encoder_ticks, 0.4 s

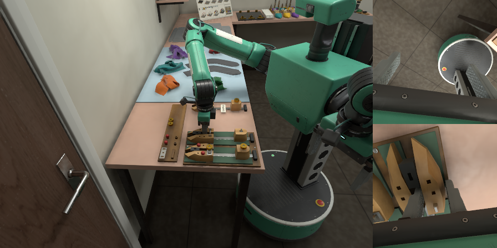R joints 117 25 -115 109 -69 70 105, 518 -66 855, 0 1 -100, -51 -86 -1, 35. L joints 149 74 -114 117 120 -112 46, 399 399 1058, 0 0 -100, 0 -100 0, 110. Torso joints 454. Base. Camera 828 599 1492, -25 -74 -63, -93 37 -7
3384,2336,738,3283,1259,2849,3241,35,3744,2885,748,3377,3408,776,2567,110,454,0,0,2048

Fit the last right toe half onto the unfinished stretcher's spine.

3403,2333,758,3267,1286,2880,3223,35,3743,2884,747,3377,3408,777,2566,110,454,0,0,2048
